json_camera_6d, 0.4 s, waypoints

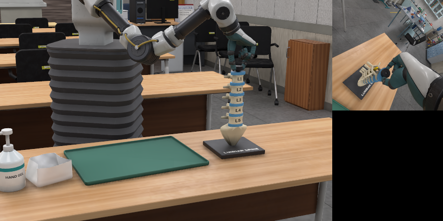R 249 -152 1592, -1 97 26, 82 -13 55, 14, tips 15 26 124, 15 66 125, 6 43 71, -10 40 63, -21 39 57. Base. Camera 575, 1 -97 -26
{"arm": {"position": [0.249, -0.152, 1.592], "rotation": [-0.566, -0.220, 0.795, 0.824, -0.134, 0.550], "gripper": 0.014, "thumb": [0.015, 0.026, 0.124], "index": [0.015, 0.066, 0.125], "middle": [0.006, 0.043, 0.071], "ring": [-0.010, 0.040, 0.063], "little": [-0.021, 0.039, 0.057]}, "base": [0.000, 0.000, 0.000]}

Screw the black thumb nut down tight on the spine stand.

{"arm": {"position": [0.249, -0.153, 1.592], "rotation": [0.354, -0.240, 0.904, 0.935, 0.099, -0.340], "gripper": 0.000, "thumb": [0.017, 0.038, 0.121], "index": [0.017, 0.053, 0.122], "middle": [0.006, 0.043, 0.066], "ring": [-0.010, 0.040, 0.059], "little": [-0.021, 0.040, 0.054]}, "base": [0.000, 0.000, 0.000]}
